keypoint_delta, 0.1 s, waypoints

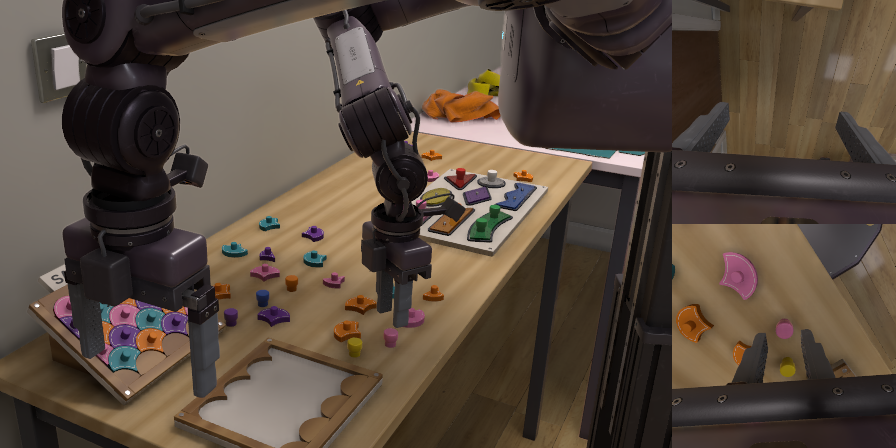R 87 553 956, 0 100 0, 46 0 -89, 34. L -157 374 559, 0 100 0, 89 0 -46, 110. Base. Camera 609, 1 40 92, 100 -1 0

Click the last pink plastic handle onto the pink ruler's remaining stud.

R500530499499500500499500500 L500500499500500502500501501 B500499500
